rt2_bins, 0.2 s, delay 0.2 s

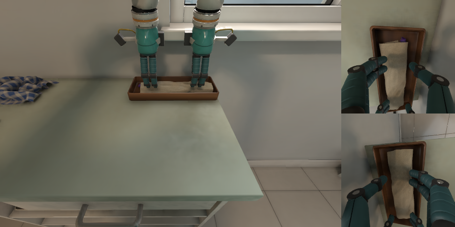R 585 -82 859, 19 -1 -98, -98 1 -19, 47, tips 0 -33 146, 12 32 147, -12 31 147. L 583 58 857, 14 0 -99, 99 -2 14, 47, tips 0 33 146, 12 -31 147, -12 -31 147. Base. Head 0 42. Camera 192 0 1049, 74 0 -67, 0 -100 0

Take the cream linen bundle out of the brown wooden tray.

0 120 125 138 128 127 128 159 128 128 128 128 128 128 128 128 128 121 132 138 128 124 128 158 128 128 128 128 128 128 128 128 128 128 128 128 128 128
